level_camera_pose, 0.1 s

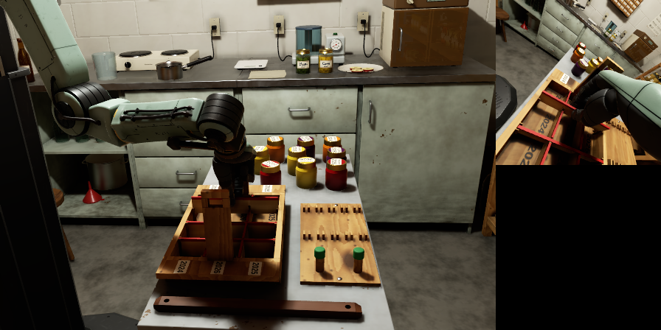R -58 455 916, -1 100 5, 18 -4 98, 0, tips 19 48 149, 31 64 150, 7 66 149, -13 52 67. Base. Camera 531, -2 38 92, 100 5 0
R486614479499600505518496598000t500500500i500500500m500500500r500500500 B500500500

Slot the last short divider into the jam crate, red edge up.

R485614479t504525489i497487495m499488494
